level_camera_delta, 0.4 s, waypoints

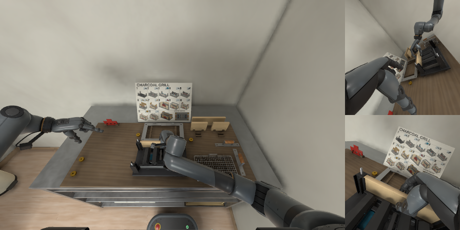R -63 591 358, -31 95 5, -1 -6 100, 23, tips 17 27 123, 25 66 124, 6 66 124, -13 41 61. L -402 465 327, 29 95 14, -86 32 -40, 71, tips 17 13 122, 29 -105 124, 6 -44 75, -13 -40 66. Base. Head 0 45. Camera 695, 0 71 71, 100 0 0

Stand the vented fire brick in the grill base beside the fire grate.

R503474502500499499501t500499500i500501500m500501500r500499505 L500500500500500500499t500499500i500500500m500500500r500500500 B500500500 E500501
